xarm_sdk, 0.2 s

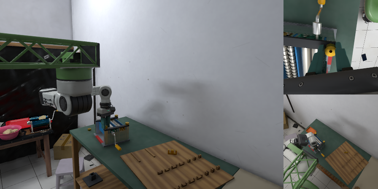R 589 153 140, 0 0 -100, -100 -7 0, 23. Base. Camera -2 -701 569, 72 67 -21, 69 -73 4
arm.set_servo_cartesian([588.9, 152.5, 139.6, 179.8, 0.0, -85.7])
arm.set_gripper_position(209)
base.move(0.0, 0.0, 0.0)

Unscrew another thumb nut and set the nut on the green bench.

arm.set_servo_cartesian([589.2, 152.1, 140.3, 179.8, 0.0, -59.2])
arm.set_gripper_position(0)
